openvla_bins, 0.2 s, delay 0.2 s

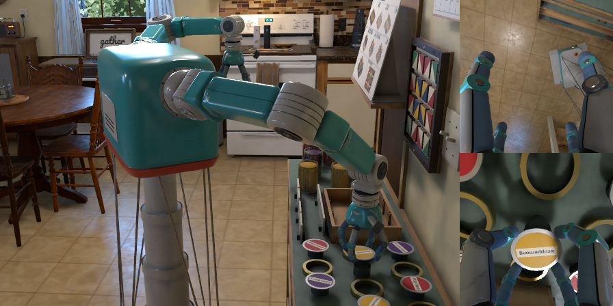R 313 233 1233, 2 94 33, -77 -20 61, 64, tips 0 -38 123, 39 0 123, 0 39 123, -39 0 123. L 14 -253 1912, 2 95 32, 81 17 -55, 126, tips 0 73 123, 73 0 123, 0 -73 123, -73 0 123. Base. Camera 687, -2 -95 -32

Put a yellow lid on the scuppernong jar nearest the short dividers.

122 105 162 127 82 112 122 128 128 128 128 128 128 128 128 128 128 128 128 128 128 128 128 128 128 255 128 128 128 128 128 128 128 128 128 128 128 128 128 128 128
